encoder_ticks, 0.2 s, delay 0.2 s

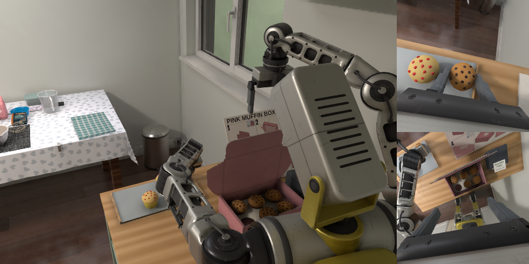R joints 147 -1 -130 51 -25 105 -141, 440 -36 1327, 0 0 -100, 0 -100 0, 110. L joints 88 14 -109 43 79 -51 50, 708 184 934, 52 10 -85, 18 -98 0, 58. Torso joints 447. Base. Camera -343 373 1711, 85 -21 -48, -23 -97 0
3724,2035,570,2623,1767,3241,441,110,3045,2205,803,2534,2944,1462,2612,58,447,0,0,2048

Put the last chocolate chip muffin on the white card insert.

3724,2035,569,2625,1768,3240,441,110,3159,2359,760,2833,2901,1413,2747,54,448,0,0,2048
